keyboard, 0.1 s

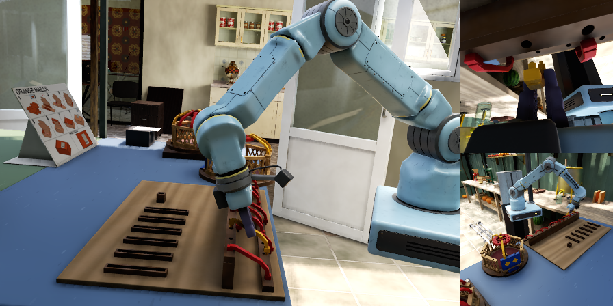R 60 299 714, 37 93 -1, 5 0 100, 9. Base. Camera 393, 2 21 98, 100 -7 0

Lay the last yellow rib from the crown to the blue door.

> a2 r13 w21 e5 x9
